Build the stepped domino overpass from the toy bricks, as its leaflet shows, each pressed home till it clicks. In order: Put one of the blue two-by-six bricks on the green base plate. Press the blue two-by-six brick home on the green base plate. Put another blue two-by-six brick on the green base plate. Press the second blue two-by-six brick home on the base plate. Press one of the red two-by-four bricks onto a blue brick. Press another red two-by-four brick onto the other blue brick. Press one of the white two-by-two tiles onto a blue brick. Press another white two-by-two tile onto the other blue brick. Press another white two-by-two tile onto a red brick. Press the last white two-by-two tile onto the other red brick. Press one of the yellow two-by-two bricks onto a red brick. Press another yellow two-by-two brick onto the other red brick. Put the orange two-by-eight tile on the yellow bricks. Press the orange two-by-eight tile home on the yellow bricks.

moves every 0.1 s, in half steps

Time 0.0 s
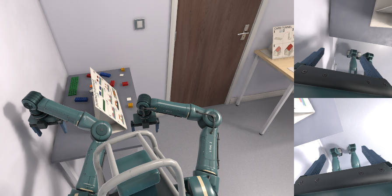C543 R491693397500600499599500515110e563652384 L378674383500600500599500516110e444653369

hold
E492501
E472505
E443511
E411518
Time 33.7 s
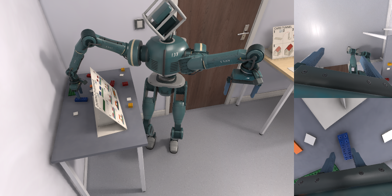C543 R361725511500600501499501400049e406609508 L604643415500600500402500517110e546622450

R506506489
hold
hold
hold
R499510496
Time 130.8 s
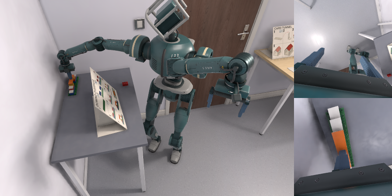C543 R332717555501600501598499521000e404644561 L573633379500600500410500544110e528611429

R500526500
R500534500500500500500
R500542500
R500538500
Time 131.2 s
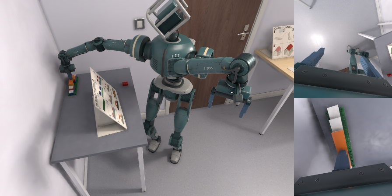C543 R332718555499600500598501520000e404645561 L574633379499600500410499544110e528611429

hold
hold
R500514500
R500492500502498498540
R502476502502500498540
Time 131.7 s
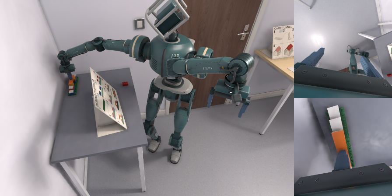C543 R332717555500600501598500521002e405644562 L573633379500600500410500545110e528612429

R510460503502500500540
R533442507500500500540
R556430515500500500540
R576428521500500500540e559410579
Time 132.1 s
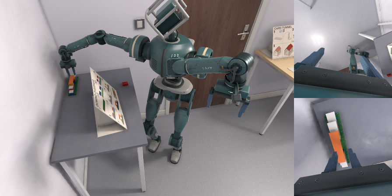C543 R338706557500600502598500521038e410632571 L573633379500600500410500544110e528611429

R588436520498500500540e567420574
R582450519498500498533
R568464516
R547476512
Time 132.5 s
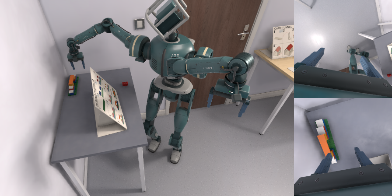C543 R355694560500600501598500521074e423618584 L573633379500600500410500544110e528611429

R529486508
R512494503
hold
hold
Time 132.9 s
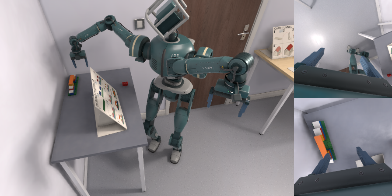C543 R359692561500600501598500521080e426615586 L573633379500600500410500544110e528611429

hold
hold
hold
hold
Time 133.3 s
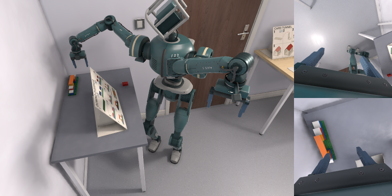C543 R359692561500600501598499521080e426615586 L573633379500600500410500544110e528611429

hold
hold
hold
hold
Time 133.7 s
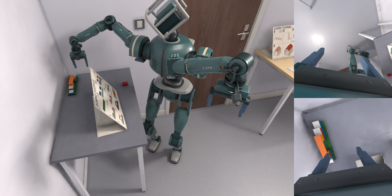C543 R359692561500600501598499521080e426615586 L573633379500600500410500544110e528611429

done
